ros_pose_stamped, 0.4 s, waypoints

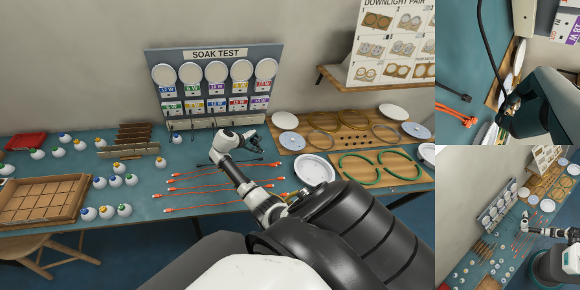R 351 -501 86, -63 -51 -59, 67 -74 -6, 0, tips 17 36 125, 16 58 127, 7 45 64, -10 41 57, -22 42 52. Base. Head -36 50. Camera 54 -50 717, 52 -38 -77, -59 -81 0
pose: {position: {x: 0.3506, y: -0.5015, z: 0.0857}, orientation: {x: 0.827, y: 0.331, z: -0.434, w: 0.138}}
gripper: {position: 0.0003}
thumb: {thumb_x: 0.0172, thumb_y: 0.0360, thumb_z: 0.1247}
index: {index_x: 0.0156, index_y: 0.0581, index_z: 0.1267}
middle: {middle_x: 0.0066, middle_y: 0.0446, middle_z: 0.0638}
ring: {ring_x: -0.0102, ring_y: 0.0410, ring_z: 0.0571}
little: {little_x: -0.0217, little_y: 0.0415, little_z: 0.0517}
base: {forward: 0.0000, left: 0.0000, turn_left: 0.000}
head: {pan: -0.629, tilt: 0.868}

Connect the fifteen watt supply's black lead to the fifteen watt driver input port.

pose: {position: {x: 0.3834, y: -0.5083, z: 0.1043}, orientation: {x: 0.768, y: 0.464, z: -0.400, w: 0.189}}
gripper: {position: 0.0000}
thumb: {thumb_x: 0.0173, thumb_y: 0.0480, thumb_z: 0.1217}
index: {index_x: 0.0177, index_y: 0.0464, index_z: 0.1230}
middle: {middle_x: 0.0066, middle_y: 0.0440, middle_z: 0.0639}
ring: {ring_x: -0.0106, ring_y: 0.0428, ring_z: 0.0564}
little: {little_x: -0.0212, little_y: 0.0409, little_z: 0.0518}
base: {forward: 0.0001, left: 0.0001, turn_left: 0.000}
